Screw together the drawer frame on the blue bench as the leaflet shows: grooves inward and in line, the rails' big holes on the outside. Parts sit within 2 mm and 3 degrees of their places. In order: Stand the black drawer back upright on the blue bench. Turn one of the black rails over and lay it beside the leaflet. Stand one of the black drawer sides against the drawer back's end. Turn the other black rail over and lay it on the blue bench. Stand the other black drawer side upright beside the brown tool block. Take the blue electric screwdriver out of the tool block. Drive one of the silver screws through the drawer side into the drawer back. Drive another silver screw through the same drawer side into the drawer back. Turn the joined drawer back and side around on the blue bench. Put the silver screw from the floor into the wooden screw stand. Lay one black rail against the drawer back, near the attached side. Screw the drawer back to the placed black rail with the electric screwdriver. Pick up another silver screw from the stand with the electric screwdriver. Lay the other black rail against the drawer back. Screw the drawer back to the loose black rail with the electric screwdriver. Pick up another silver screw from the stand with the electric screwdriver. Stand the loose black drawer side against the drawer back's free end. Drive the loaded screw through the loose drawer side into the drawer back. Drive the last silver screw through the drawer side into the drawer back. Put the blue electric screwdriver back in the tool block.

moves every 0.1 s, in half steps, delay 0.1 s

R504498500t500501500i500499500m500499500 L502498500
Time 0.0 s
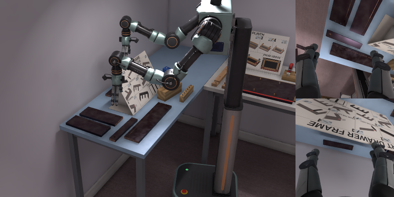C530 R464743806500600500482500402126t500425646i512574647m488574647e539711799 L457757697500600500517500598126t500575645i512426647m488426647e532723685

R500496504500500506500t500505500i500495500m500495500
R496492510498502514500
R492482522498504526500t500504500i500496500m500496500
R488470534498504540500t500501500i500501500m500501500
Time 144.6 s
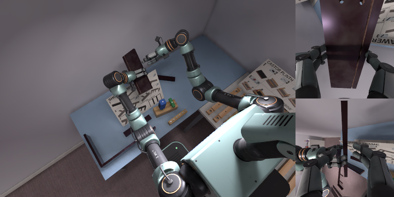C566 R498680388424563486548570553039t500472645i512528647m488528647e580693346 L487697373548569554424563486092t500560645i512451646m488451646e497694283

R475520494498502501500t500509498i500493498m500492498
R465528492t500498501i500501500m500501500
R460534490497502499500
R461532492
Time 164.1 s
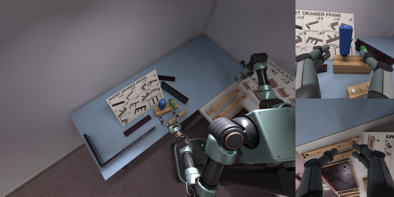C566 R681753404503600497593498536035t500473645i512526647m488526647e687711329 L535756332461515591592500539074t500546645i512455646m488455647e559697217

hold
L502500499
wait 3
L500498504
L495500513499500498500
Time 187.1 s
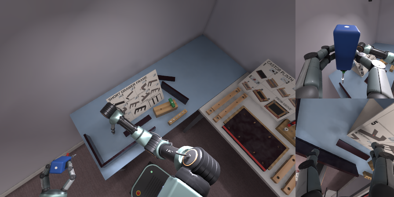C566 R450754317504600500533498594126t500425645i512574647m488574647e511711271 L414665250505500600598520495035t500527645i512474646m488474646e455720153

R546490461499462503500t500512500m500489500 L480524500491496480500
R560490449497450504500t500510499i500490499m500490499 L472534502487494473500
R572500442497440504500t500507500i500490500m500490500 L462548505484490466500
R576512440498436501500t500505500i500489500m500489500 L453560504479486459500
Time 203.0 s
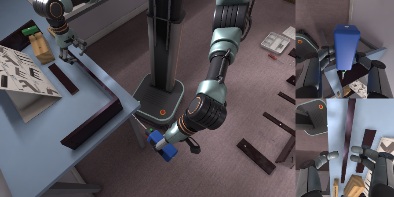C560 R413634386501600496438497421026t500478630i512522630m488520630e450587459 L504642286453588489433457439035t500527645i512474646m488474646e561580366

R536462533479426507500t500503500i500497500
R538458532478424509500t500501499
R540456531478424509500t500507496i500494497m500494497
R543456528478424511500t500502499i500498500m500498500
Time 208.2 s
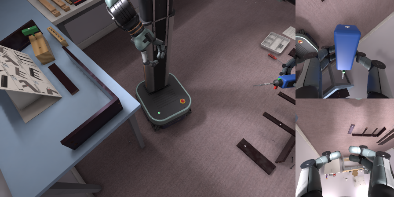C560 R507629371553581474555490583017t500482629i512517631m488517631e439555451 L643642348482588456511457410035t500527645i512475646m488475646e611580441

hold
hold
hold
hold
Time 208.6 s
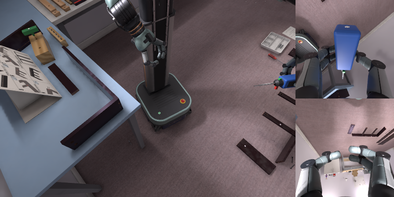C560 R507629371553581475555490583017t500482629i512517631m488517631e439555451 L643642348482588456511457410035t500527645i512475646m488475646e611580441

R499500503 L499498503
R498506501e500506500 L499502503e500506500
R498512501e500514500 L498510501e501514502
R498520501e498522501 L498518501e501524502
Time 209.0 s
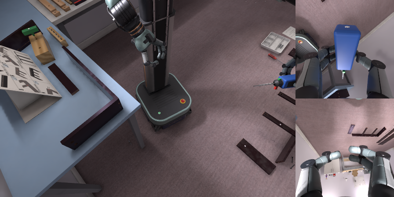C560 R507630371553581475555490583017t500482629i512517631m488517631e439556451 L643643348482588456511457410035t500527645i512475646m488475646e611581441

R499526503e500528500 L499524503e501530502
R499534503e500536500 L499530503e501536502
R499542503e500542500 L499538503e500542500
R498548501e500546500 L498544501e500544500
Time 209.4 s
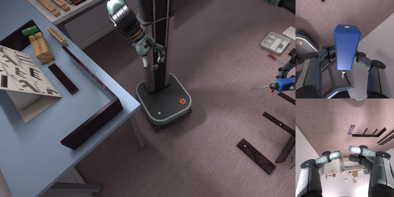C560 R507637371553581475555490583017t500482629i512517631m488517631e439561451 L643650348482588456511457410035t500527645i512475646m488475646e611587441

R498552501e501548497 L498550501e499544498
R498550501e502546499 L498548501e499544498
R498542501e500542500 L498540501e500542500
R499544503e500544500 L499540503e500544500
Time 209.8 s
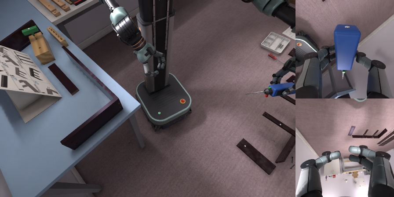C560 R507647371553581475555490583017t500482629i512517631m488517631e439571451 L643661348482588456511457410035t500527645i512475646m488475646e611596440

R499542503e500544500 L499540503e501544502
R498542501e500544500 L499540503e501544502
R496540501e498542501 L498536501e501544502
R496540501e498542501 L498536501e501542502
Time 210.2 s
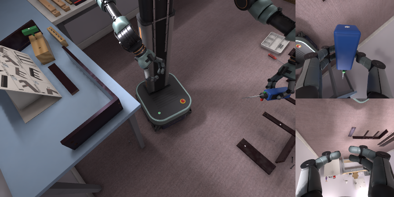C560 R507656371553581474555490583017t500482629i512517631m488517631e439580451 L643670348482588456511457410035t500527645i512475646m488475646e611605440

R499540503e500542500 L499536503e501542502
R499544503e502544499 L499540503e500542500
R498542501e500542500 L501538502e500542500
R498540501e500542500 L498538501e500542500
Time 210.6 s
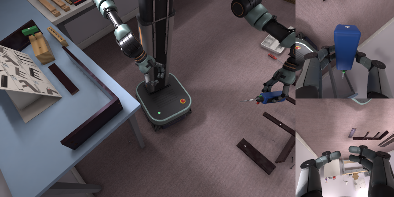C560 R507665371553581475555490583017t500482629i512517631m488517631e439589451 L643679348482588456511457410035t500527645i512475646m488475646e611614440

R498538501e500542500 L498536501e500542500
R499540503e500542500 L498536501e501542502
R499544503e500544500 L499542503e500544500
R499544503e500544500 L499540503e500544500
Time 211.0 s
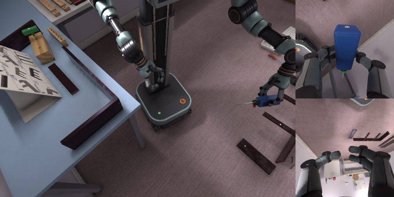C560 R507674371553581475555490583017t500482629i512517631m488517631e439598451 L643687348482588456511457410035t500527645i512475646m488475646e611623440

R498540501e500542500 L499538503e501542502
R498540501e500542500 L500536500e501542502
R498542501e500544500 L500540500e500542500
R498542501e500544500 L498538501e500544500
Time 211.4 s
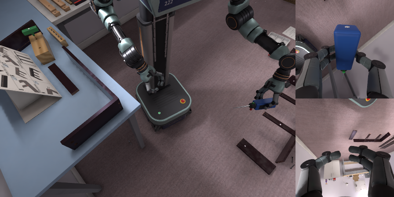C560 R507683371553581474555490583017t500482629i512517631m488517631e439607451 L643696348482588456511457410035t500527645i512475646m488475646e611632440

R498544501e500544500 L499540503e501544502
R499540503e500544500 L499538503e501544502
R499540503e500544500 L499540503e501544502
R498542501e500544500 L498540501e500544500
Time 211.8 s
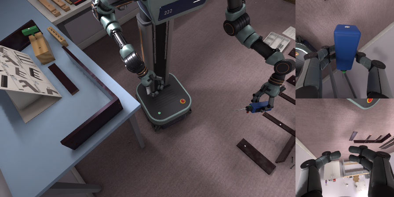C560 R507692371553581475555490583017t500482629i512517631m488517631e439616451 L643705348482588456511457410035t500527645i512475646m488475646e611641440

R498542501e500544500 L498538501e500542500
R498542501e502544499 L500538500e500542500
R499542503e500544500 L501538502e501542502
R498540501e500542500 L501538502e501542502
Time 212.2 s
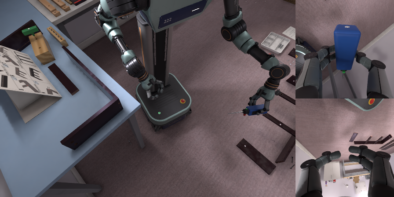C560 R507701371553581475555490583017t500482629i512517631m488517631e439625451 L643715348482588456511457410035t500527645i512475646m488475646e611650440

R498540501e500542500 L498538501e500542500
R498542501e502544499 L498540501e500544500
R500542500e503544501 L498538501e501544502
R501540502e500544500 L499536503e501544502
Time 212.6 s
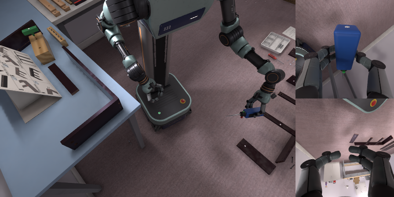C560 R507710371553581474555490583017t500482629i512517631m488517631e439634451 L643724348482588456511457410035t500527645i512475646m488475646e611659440

R499536503e498542501 L499534503e501542504
R499530503e496538501 L501528502e503542503
R498524501e498530501 L500520500e503532501
R498516501e500520500 L498512501t500461482i500532486m500532486e500520500
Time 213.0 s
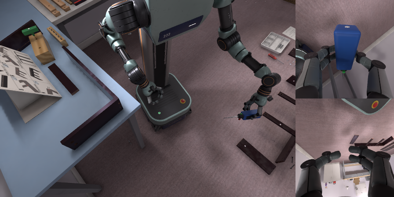C560 R507717371553581474555490583017t500482629i512517631m488517631e439643451 L643731348482588456511457410035t500527645i512475646m488475646e611668441

R498510501 L498506501e500510500
L499500503
hold
hold
hold
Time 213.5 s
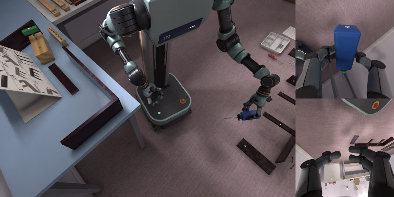C560 R507719371553581475555490583017t500482629i512517631m488517631e439645451 L643732348482588456511457410035t500527645i512475646m488475646e611671441

L498500501
R499506503 L498504501
R499514503e503514501 L500510500e500514500
R500522500e500524500 L501518502e503524501
R500528500e498532501 L499526503e501534502
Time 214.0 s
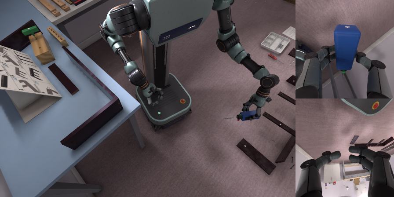C560 R507721371553581475555490583017t500482629i512517631m488517631e439646451 L643734348482588456511457410035t500527645i512475646m488475646e611671440

R498534501e498536501 L499530503e501536502
R498542501e500542500 L498540501e500542500
R498546501e502544499 L500544500e499542498
R500554500e504546499 L500550500e499542496
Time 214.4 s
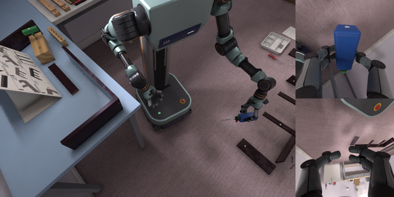C560 R507728371553581475555490583017t500482629i512517631m488517631e439654451 L643741348482588456511457410035t500527645i512475646m488475646e611679441

R498550501e502544499 L501546502e499542498
R498542501e500542500 L498540501e500542500
R499538503e498540501 L498536501e501542502
R499538503e501542502 L498536501e501542502
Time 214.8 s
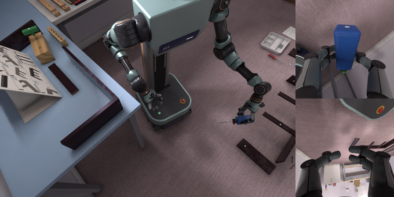C560 R507738371553581474555490583017t500482629i512517631m488517631e439663450 L643752348482588456511457410035t500527645i512475646m488475646e611688440

R498540501e500542500 L501538502e501544502
R498544501e500546500 L501540502e500544500
R500544500e502544499 L500540500e500544500
R500542500e502544499 L498540501e500544500
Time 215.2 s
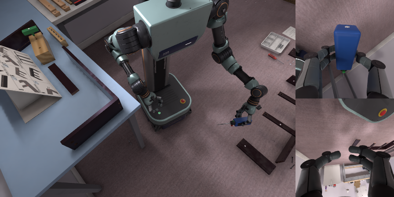C560 R507747371553581475555490583017t500482629i512517631m488517631e439672451 L643760348482588456511457410035t500527645i512475646m488475646e611697440

R500540500e500542500 L500536500e501542502
R498542501e500542500 L498540501e500542500
R498542501e500542500 L500538500e500542500
R498540501e500542500 L500536500e501542502
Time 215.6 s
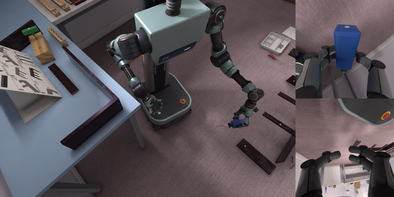C560 R507756371553581474555490583017t500482629i512517631m488517631e439681451 L643769348482588456511457410035t500527645i512475646m488475646e611706440

R499540503e500542500 L501536502e501544502
R499544503e500544500 L499540503e501544502
R500542500e500544500 L499540503e501544502
R500540500e500544500 L500538500e500544500
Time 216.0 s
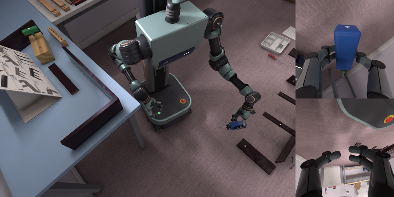C560 R507765371553581475555490583017t500482629i512517631m488517631e439690451 L643778348482588456511457410035t500527645i512475646m488475646e611715440

R500542500e500544500 L500540500e500544500
R498542501e500544500 L500540500e500544500
R500546500e500546500 L498542501e500544500
R498540501e500542500 L498536501e501542502
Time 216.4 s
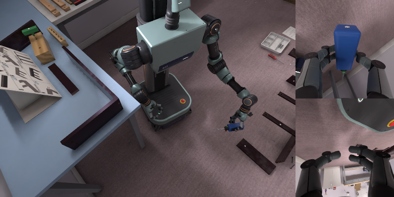C560 R507774371553581474555490583017t500482629i512517631m488517631e439699451 L643788348482588456511457410035t500527645i512475646m488475646e611724440

R500542500e500542500 L501538502e501542502
R498540501e500542500 L501538502e501542502
R500542500e500544500 L500540500e500544500
R499544503e500544500 L500540500e500544500
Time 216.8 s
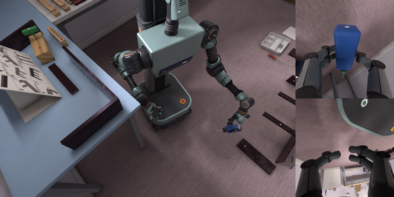C560 R507782371553581475555490583017t500482629i512517631m488517631e439708451 L643795348482588456511457410035t500527645i512475646m488475646e611733440

R501544502e500544500 L500540500e500544500
R500542500e500542500 L500540500e501542502
R500540500e500542500 L498538501e501542502
R498542501e500542500 L498538501e501542502
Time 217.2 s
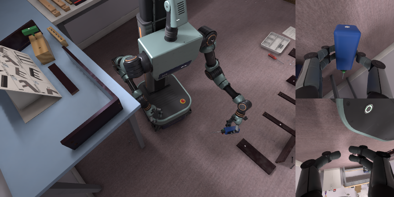C560 R507792371553581475555490583017t500482629i512517631m488517631e439717451 L643806348482588456511457410035t500527645i512475646m488475646e611742440

R498542501e500542500 L499538503e501544502
R498540501e500542500 L501538502e501544502
R500538500e500542500 L500536500e501542502
R500538500e500542500 L500536500e501544502
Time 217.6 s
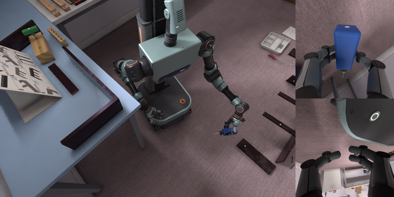C560 R507801371553581474555490583017t500482629i512517631m488517631e439726451 L643814348482588456511457410035t500527645i512475646m488475646e611751440

R500534500e498542501 L500530500e501544502
R498524501e496532501 L501522502e503536503
R498518501e498522501 L501516502e501524502
R500510500e500512500 L500506500e500510500
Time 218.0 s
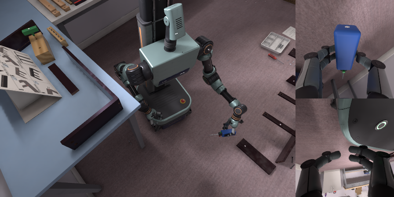C560 R507808371553581474555490583017t500482629i512517631m488517631e439734451 L643821348482588456511457410035t500527645i512475646m488475646e611759441

L500500500
hold
hold
R487508506503500501500
